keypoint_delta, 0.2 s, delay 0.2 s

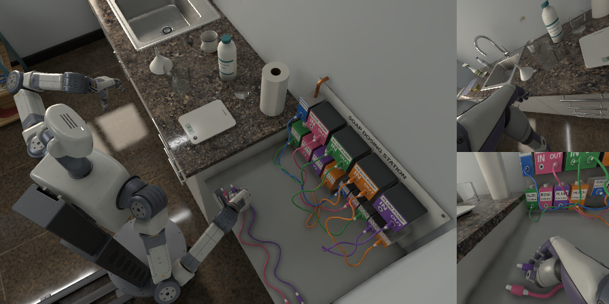R -26 1340 575, -28 74 61, 91 0 42, 4, tips 15 33 125, 15 60 126, 6 44 67, -9 41 60, -21 40 54. L -526 1103 903, 0 100 0, -47 0 -89, 96, tips 15 12 123, 21 -106 124, 4 -106 125, -13 -107 122, -28 -104 102. Base. Camera 1375, -4 87 50, 100 4 0

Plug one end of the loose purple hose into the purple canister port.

R505511443504500501496500497t500508498i501492498m500500500r500500500l500500500 L500500500 B500500500
